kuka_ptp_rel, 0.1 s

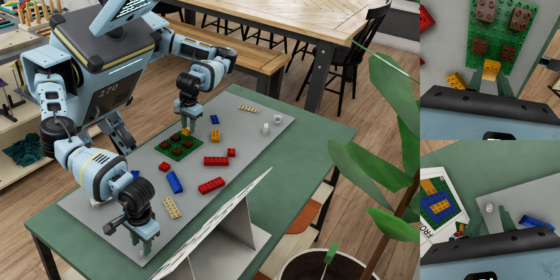R joints 117 38 -97 44 95 -84 -81, 654 -436 54, -2 0 -100, -100 7 2, 39. L joints 107 31 -83 120 80 -96 -3, 405 91 67, 0 0 -100, -100 3 0, 30. Torso joints 365. Base. Camera 1175 -880 938, -45 66 -60, 81 59 4

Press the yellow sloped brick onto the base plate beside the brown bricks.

L: PTP_REL {A1 -0.45, A2 0.06, A3 -0.33, A4 0.00, A5 -0.61, A6 0.31, A7 -0.06}
L: GRIP(0.4)
